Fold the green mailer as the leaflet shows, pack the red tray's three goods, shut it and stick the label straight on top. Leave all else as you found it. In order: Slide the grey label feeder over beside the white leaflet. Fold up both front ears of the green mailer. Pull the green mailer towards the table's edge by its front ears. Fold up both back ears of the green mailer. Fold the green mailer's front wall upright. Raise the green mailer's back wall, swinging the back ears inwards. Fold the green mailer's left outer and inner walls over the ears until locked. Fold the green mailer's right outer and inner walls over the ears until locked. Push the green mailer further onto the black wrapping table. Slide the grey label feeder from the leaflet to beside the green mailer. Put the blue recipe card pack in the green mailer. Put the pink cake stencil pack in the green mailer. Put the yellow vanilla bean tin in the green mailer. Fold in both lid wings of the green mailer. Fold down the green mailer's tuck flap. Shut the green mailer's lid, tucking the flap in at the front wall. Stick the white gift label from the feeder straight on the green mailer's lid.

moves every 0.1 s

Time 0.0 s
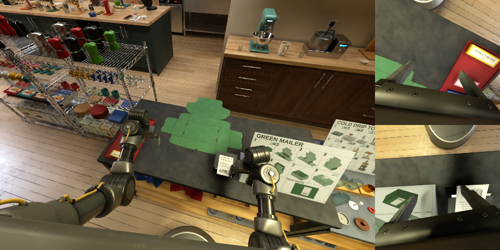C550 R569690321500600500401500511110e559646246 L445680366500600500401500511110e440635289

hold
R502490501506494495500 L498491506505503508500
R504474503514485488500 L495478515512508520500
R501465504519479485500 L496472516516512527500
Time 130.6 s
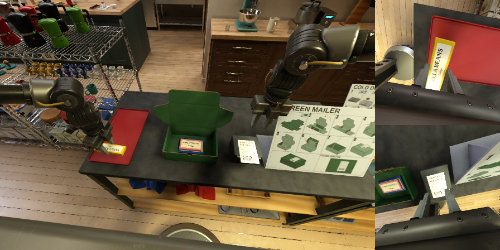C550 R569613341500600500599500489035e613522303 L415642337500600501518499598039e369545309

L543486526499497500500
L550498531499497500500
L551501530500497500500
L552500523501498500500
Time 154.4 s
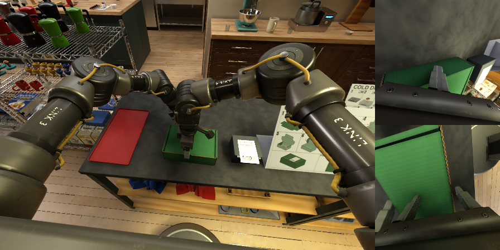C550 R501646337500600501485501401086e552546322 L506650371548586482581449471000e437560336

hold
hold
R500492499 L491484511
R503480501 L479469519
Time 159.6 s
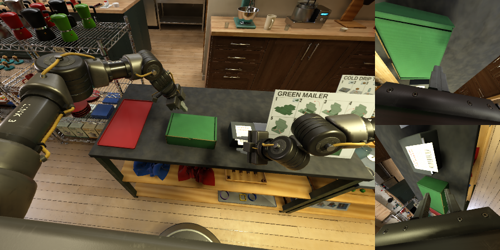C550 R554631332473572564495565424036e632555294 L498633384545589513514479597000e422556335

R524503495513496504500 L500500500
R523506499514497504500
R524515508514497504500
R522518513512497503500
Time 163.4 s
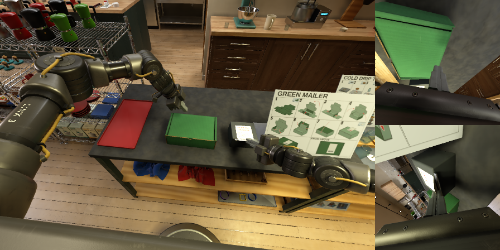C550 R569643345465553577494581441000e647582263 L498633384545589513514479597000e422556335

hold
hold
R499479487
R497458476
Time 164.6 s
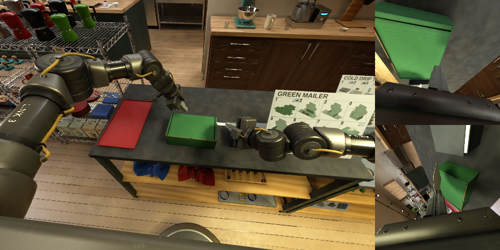C550 R539622352467552579493582443000e630575292 L498633384545589513514479597000e422556335

R449501525501501500500
R450501526501502500500e447501538
R457501522e452500529
R465500517e463501520
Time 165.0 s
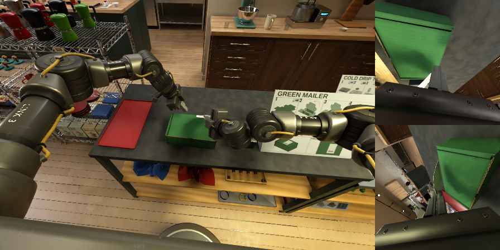C550 R519622362469551580492583444000e609575308 L499633384545589513514479597000e422556335

R477500511501501500500
R487500506
R494500502500500500500
hold
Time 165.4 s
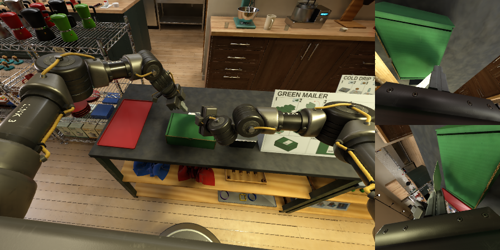C550 R511622366469551581492583445000e601576312 L498633384545589513514479597000e422556335

hold
R500513498
R499526495e499508498 L503500499
R499530490500501500500e497509499 L518504496
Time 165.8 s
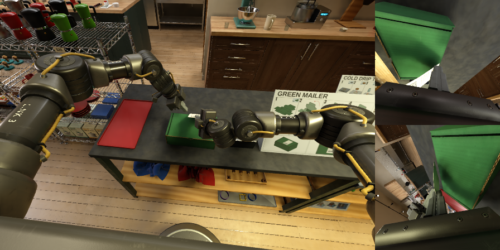C550 R511628365469551580492583444000e601578311 L499633384545588513514479597000e422556336

R499526487 L534508493
R499525487 L539510492
R500521491 L533511493
R499515494 L520514495
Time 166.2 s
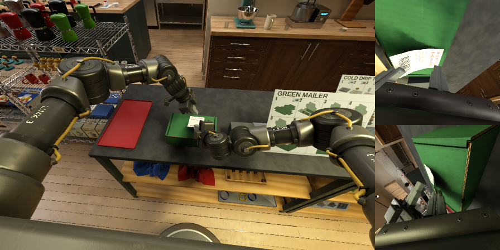C550 R510638361470551581491583445000e598581311 L513637381545589513514479597000e434559336

R498510497 L508517498500500500500
L501514500
R499501499 L500510500
L500509499
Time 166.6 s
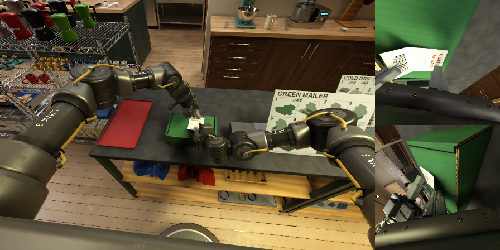C550 R510641360470551581491583445000e598582311 L516643380545589513514479597000e437563336

L500510499
L500507500
R500500500500500500514
hold
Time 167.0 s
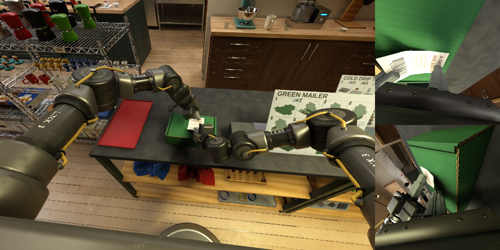C550 R510641360470550581491583445000e598582312 L516644381545588513514479597000e437565336

hold
hold
R501500501
hold
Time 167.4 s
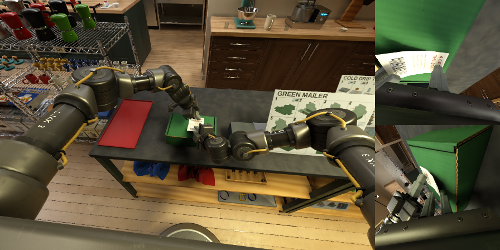C550 R510641360470551581491583445014e598582312 L516644381545588513514479597000e437565336

R500499499
R499494490
R500487481500500500526 L500503499
R516482477e516485498 L500497497
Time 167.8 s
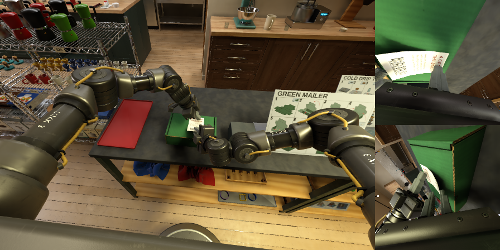C550 R510638355470551581491583445014e599582311 L516644381545588513514479597000e437565336

R533479477e529474495 L499491492
R544481481e541480485 L498491481e485492500
R547485485e547492475 L496496473
R543488490e544495472 L497503479
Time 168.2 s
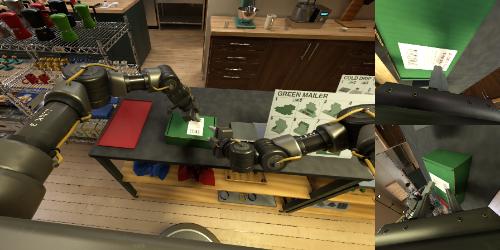C550 R527630347470551581491583445040e615574305 L514642373545589513514479597000e431563336

R534491494e534494477 L498508491
R523494497e522495484 L499509499
R513497498e514497488 L499507500
R506498499 L500496498
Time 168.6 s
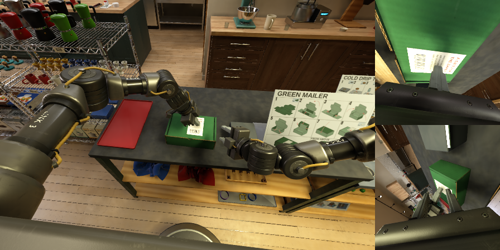C550 R538627344470551581491583445040e625572297 L514645371545589513514479597000e430565335

L499490493
L497490482
L495497473
L497504479
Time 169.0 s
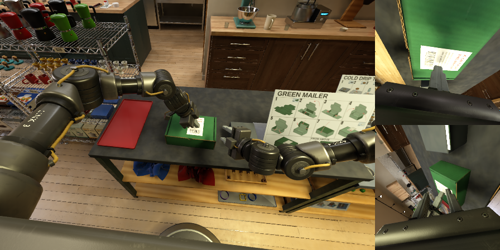C550 R538627344470551581491583445040e626573297 L513642364545589513514479597000e426564335

L499508492
L501510498
L501507500
L500496500
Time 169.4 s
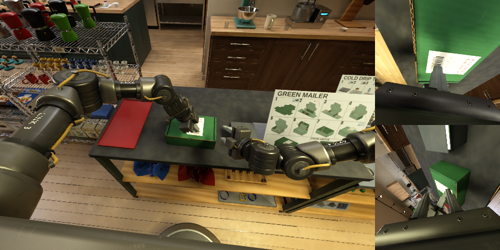C550 R538627344470551581491583445040e626573297 L513645361545589513514479597000e425566335

R500500500 L497484500500500500520
L486472503
L471467506500501500540
L459472508e464477495
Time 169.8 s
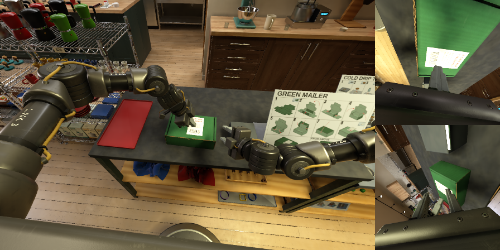C550 R538627344470551581491583445040e626573297 L506635363545589513515479597000e418559335

L452480509
L451484509
L454486509
L462488508
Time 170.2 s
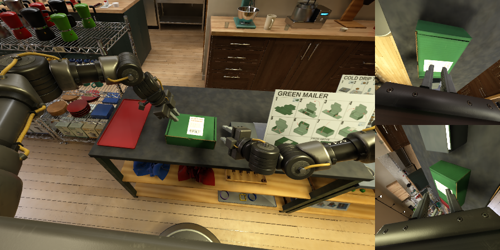C550 R538627344470551581491583445040e626572297 L486627367545588513515479597026e402553330

L470491506
L479494504
L487496503
hold
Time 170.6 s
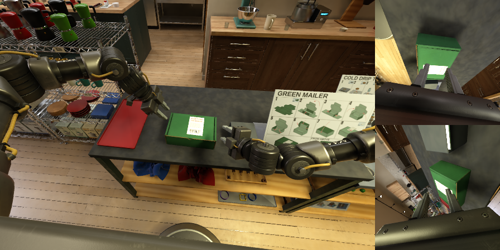C550 R538627344470551581491583445040e626572297 L476624369545588512515479597040e394551327

hold
hold
L500500500
hold
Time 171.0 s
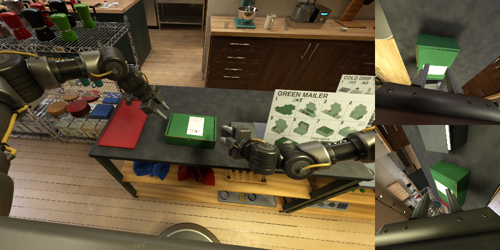C550 R538627344470551581491583445040e626572297 L476624369545589512515479597040e394551327

L499500499
hold
hold
hold
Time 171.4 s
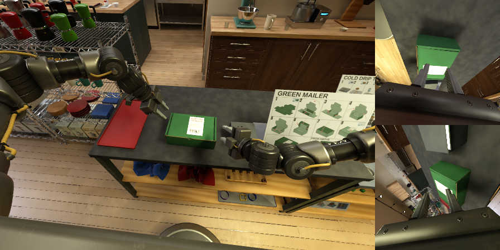C550 R538627344470551581491583445040e626572297 L476624369545589512515479597040e394551327

hold
hold
hold
hold
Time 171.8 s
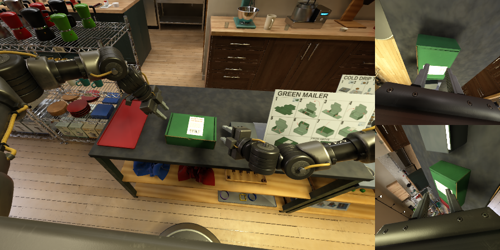C550 R538627344470551581491583445040e626572297 L476624369545589512515479597040e394551327

hold
hold
hold
hold
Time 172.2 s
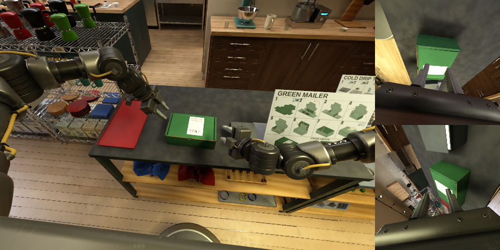C550 R538627344470551581491583445040e626572297 L476624369545589512515479597040e394551327

done
